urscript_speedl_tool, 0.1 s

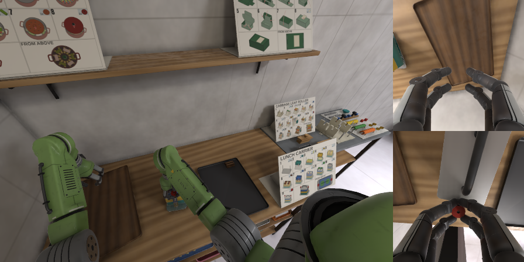R -106 664 339, 0 100 0, 91 0 42, 0, tips 18 -7 147, 18 7 147, -18 11 147, -18 -11 147. L -455 576 349, -8 99 15, -98 -6 -17, 27, tips 18 21 147, 18 -21 147, -18 -22 147, -18 22 147. Base. Camera 1686, 0 64 76, 100 0 0

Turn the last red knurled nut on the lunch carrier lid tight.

speedl(in_tool([0.000, 0.000, 0.000, 0.00, 0.00, 0.00]), a=5) # right
rq_move(255) # right
set_thumb([0.000, 0.024, -0.010]) # right
set_index([0.000, -0.033, -0.013]) # right
set_middle([0.000, -0.029, -0.016]) # right
set_ring([0.000, 0.029, -0.015]) # right
speedl(in_tool([0.000, 0.000, 0.000, 0.00, 0.00, 0.00]), a=5) # left
rq_move(200) # left
set_thumb([0.000, 0.000, 0.000]) # left
set_index([0.000, 0.000, 0.000]) # left
set_middle([0.000, 0.000, 0.000]) # left
set_ring([0.000, 0.000, 0.000]) # left
set_base([0.000, 0.000, 0.00])
